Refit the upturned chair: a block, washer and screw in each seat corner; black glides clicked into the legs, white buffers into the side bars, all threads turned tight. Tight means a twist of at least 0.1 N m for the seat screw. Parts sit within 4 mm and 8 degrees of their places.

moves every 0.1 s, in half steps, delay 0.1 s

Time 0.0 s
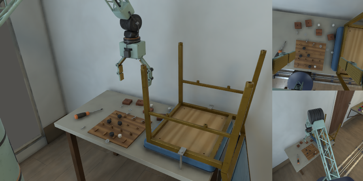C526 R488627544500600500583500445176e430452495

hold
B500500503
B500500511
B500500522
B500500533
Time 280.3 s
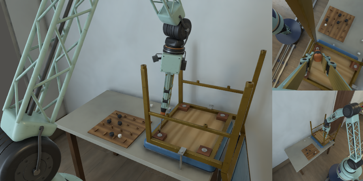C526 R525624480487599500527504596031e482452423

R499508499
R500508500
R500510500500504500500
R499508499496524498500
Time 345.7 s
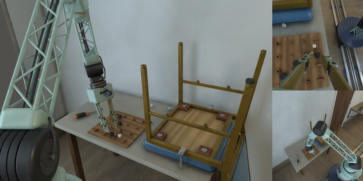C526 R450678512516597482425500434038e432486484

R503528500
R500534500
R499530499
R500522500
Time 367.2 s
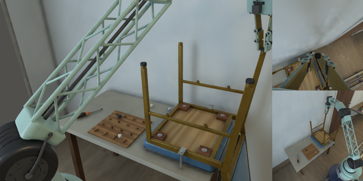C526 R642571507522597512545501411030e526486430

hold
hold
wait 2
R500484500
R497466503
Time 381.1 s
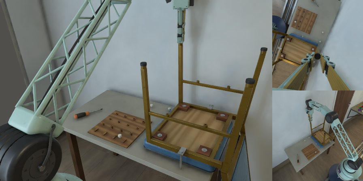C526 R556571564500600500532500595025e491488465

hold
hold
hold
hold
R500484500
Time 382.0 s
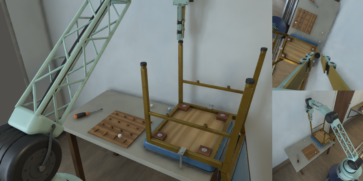C526 R555565565500600501531499595031e491487465

R442518534501488504500
R445556535503490503500
R448582532503490503500
R455600528501492501500
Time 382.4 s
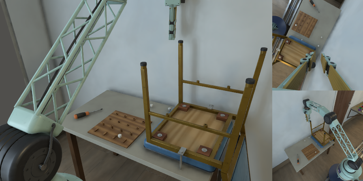C526 R543569572498600501524499597031e486488469

R461608525501494501500
R464608523503494500500
R467612520501494499500
R468612519501494499500
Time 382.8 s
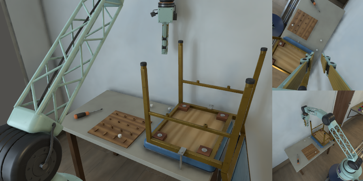C526 R534593578497600501518500598031e482491474

R469614520501494499500
R472612517501496499500
R472612517501496499500
R474614516501496499500
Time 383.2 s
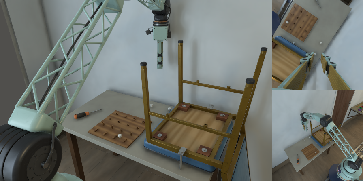C526 R527618582498600500514500599031e480498480

R473614514501496499500
R475612515501496499500
R475614515501496499500
R475616517503496497500
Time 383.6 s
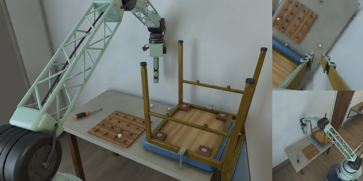C526 R521643585498600500511501599031e479509488

R475614517503496497500
R477610513501496499500
R480600511501496499500
R484574509
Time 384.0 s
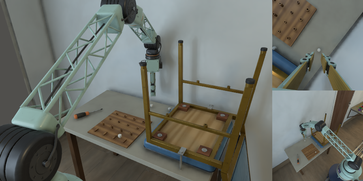C526 R516668589499600499508501600031e478522496

R488548508
R496520504
R499506501
hold
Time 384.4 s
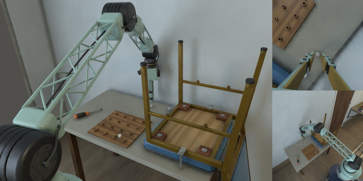C526 R514680590500600499507501600031e478530499

hold
R500514500
R500528500
R500536500
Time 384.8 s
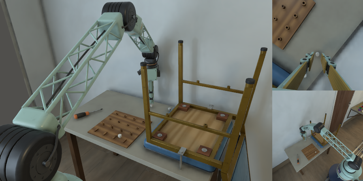C526 R514681590500600500507500600031e478530499

R500530500
R500524500
R500516500
hold
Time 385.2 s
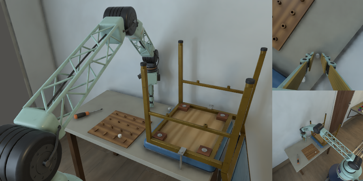C526 R514688590500600500507500600031e478534501

R501500501
hold
hold
R500500500500498500469
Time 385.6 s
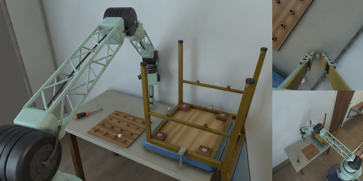C526 R514688590500600500507500600031e478535501

hold
hold
hold
hold
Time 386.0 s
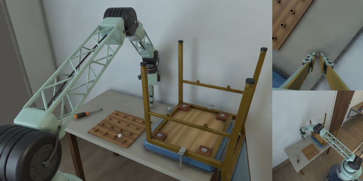C526 R514688590500600500506500600018e478535501

hold
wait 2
R500482500
R500462497500502500500
R508434485500506500500
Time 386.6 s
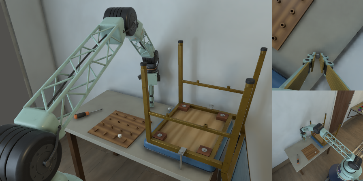C526 R514687590500600500506500600017e478534501

R515420469499512499500
R523404451499520499500
R531402439499526499500
R535400432499526499500
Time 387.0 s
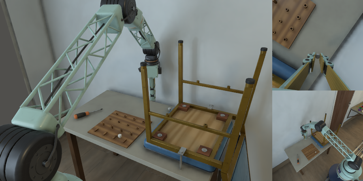C526 R517670584501600502515498599017e478518494

R537400431499526499500
R537404431499526499500
R541406429499526499500
R547412427500524500500
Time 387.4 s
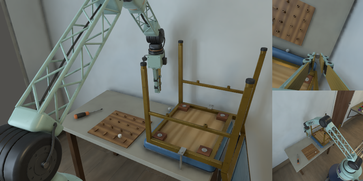C526 R524649569504600504535495594017e480496479

R555418424503518500500
R567434422504512502500
R580448421507504502500
R593472430508496503500
